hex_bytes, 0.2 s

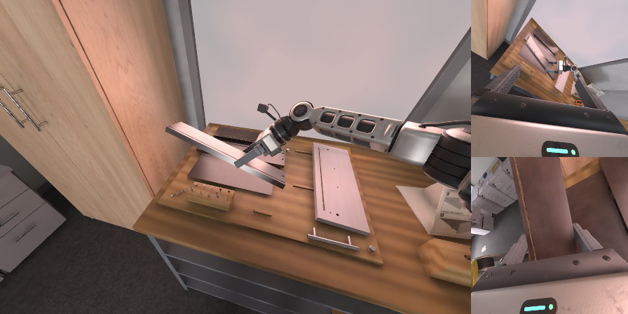R 21 368 416, -76 64 -5, 23 35 91, 87. L -227 -23 211, 37 63 68, 87 -49 -1, 110. Base. Camera 540, 0 66 75, 100 0 0

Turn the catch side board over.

89568775C91D9078946668A095388F6798E47EB000800800800
